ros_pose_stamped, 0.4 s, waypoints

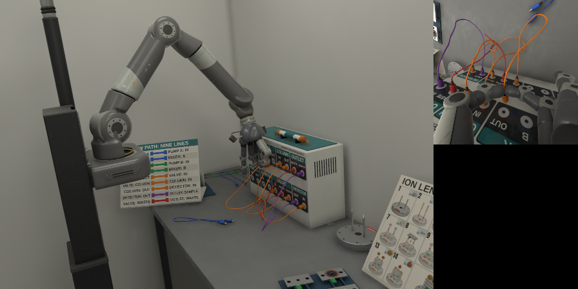R 599 -78 198, 7 -34 -94, -6 94 -34, 0, tips 0 -14 158, 30 103 172, 0 8 160, -30 105 171. Base. Camera -117 -1414 689, 36 90 -25, 91 -39 -11
pose: {position: {x: 0.5993, y: -0.0778, z: 0.1979}, orientation: {x: -0.034, y: 0.984, z: -0.172, w: 0.030}}
gripper: {position: 0.0000}
thumb: {thumb_x: 0.0000, thumb_y: -0.0141, thumb_z: 0.1576}
index: {index_x: 0.0303, index_y: 0.1029, index_z: 0.1724}
middle: {middle_x: 0.0000, middle_y: 0.0078, middle_z: 0.1598}
ring: {ring_x: -0.0303, ring_y: 0.1054, ring_z: 0.1710}
base: {forward: 0.0000, left: 0.0000, turn_left: 0.000}

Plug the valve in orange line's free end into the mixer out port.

pose: {position: {x: 0.6008, y: -0.0789, z: 0.2046}, orientation: {x: -0.043, y: 0.981, z: -0.170, w: 0.082}}
thumb: {thumb_x: 0.0000, thumb_y: -0.0116, thumb_z: 0.1564}
index: {index_x: 0.0303, index_y: 0.1030, index_z: 0.1721}
middle: {middle_x: 0.0000, middle_y: 0.0035, middle_z: 0.1573}
ring: {ring_x: -0.0303, ring_y: 0.1029, ring_z: 0.1723}
base: {forward: 0.0002, left: 0.0000, turn_left: 0.000}
